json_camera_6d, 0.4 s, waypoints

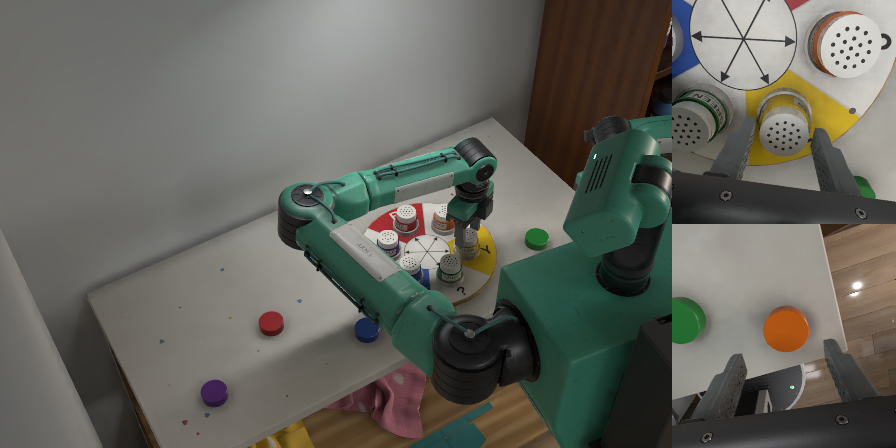R 556 -24 1894, 4 68 73, 93 -29 23, 69. L 280 19 1883, 5 69 72, 60 -60 52, 50. Base. Camera 1465, -4 -68 -73
{"right": {"position": [0.556, -0.024, 1.894], "rotation": [-0.372, -0.668, 0.645, 0.928, -0.294, 0.230], "gripper": 0.069}, "left": {"position": [0.280, 0.019, 1.883], "rotation": [-0.795, -0.411, 0.446, 0.605, -0.599, 0.525], "gripper": 0.050}, "base": [0.000, 0.000, 0.000]}

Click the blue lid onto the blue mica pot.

{"right": {"position": [0.555, -0.024, 1.895], "rotation": [-0.372, -0.667, 0.645, 0.928, -0.294, 0.230], "gripper": 0.069}, "left": {"position": [0.280, 0.018, 1.882], "rotation": [-0.794, -0.410, 0.448, 0.605, -0.598, 0.526], "gripper": 0.070}, "base": [0.000, 0.000, 0.000]}
